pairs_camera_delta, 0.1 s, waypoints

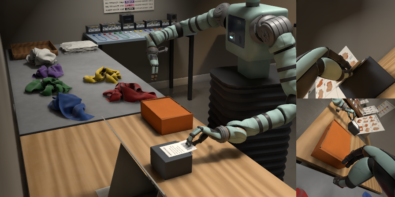R 30 -112 1706, -7 94 34, 5 34 -94, 36, tips 13 15 105, 18 63 105, 4 63 105. L 154 169 1217, -76 63 -14, 49 71 51, 0, tips 13 -36 104, 18 -46 105, 3 -47 105. Base. Camera 686, -2 -93 -37

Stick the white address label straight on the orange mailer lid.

R: position x=-1 y=+1 z=+1 rotation rx=+0.0 ry=+0.0 rz=+0.0 grip=-1 thumb thumb_x=+0 thumb_y=+1 thumb_z=-1 index index_x=+0 index_y=+0 index_z=+0 middle middle_x=+0 middle_y=+0 middle_z=+0 | L: position x=+0 y=+3 z=+1 rotation rx=+0.2 ry=+0.3 rz=-0.4 thumb thumb_x=+1 thumb_y=-14 thumb_z=-6 index index_x=-1 index_y=+10 index_z=-4 middle middle_x=+1 middle_y=+7 middle_z=-3 | base forward=+0 left=+0 turn_left=+0.0
